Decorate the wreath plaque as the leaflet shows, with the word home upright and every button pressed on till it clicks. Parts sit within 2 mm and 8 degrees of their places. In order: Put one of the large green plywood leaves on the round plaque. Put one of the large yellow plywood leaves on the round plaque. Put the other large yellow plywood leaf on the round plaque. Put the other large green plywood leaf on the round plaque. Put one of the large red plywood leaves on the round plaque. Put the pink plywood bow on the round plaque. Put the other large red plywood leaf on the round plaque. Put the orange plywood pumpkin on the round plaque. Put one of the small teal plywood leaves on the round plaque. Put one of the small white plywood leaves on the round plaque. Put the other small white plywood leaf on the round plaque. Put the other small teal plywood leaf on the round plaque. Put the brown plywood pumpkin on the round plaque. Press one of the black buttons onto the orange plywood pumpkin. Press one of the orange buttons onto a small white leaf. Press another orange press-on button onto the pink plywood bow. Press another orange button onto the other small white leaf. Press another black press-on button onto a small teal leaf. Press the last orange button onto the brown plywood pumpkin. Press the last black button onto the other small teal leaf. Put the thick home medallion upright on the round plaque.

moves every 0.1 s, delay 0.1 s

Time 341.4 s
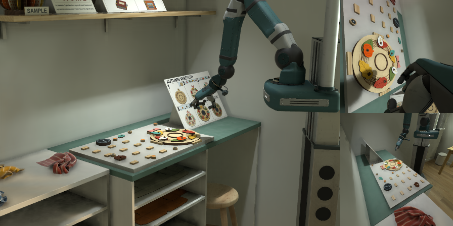C514 R538628791511591540401507512024t516520606i516574608m506544574e576491758

R501500501
hold
hold
hold
B500500503
B500500511
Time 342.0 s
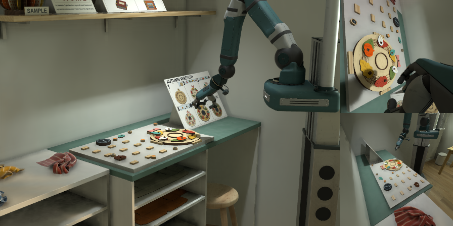C514 R538628791512591540401507512024t516520606i516574608m506544574e577491758

B500500524
R499500499 B500500537
B500500548
R500500499 B500500558
B500500566
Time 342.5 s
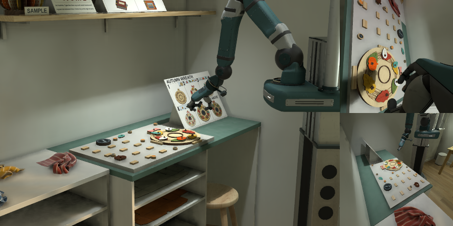C514 R531628779507591541400507501024t516520606i516574608m506544574e574491752

B500500573
B500500578
R500500499 B500500581
B500500581
R500500499500500500500 B500500579
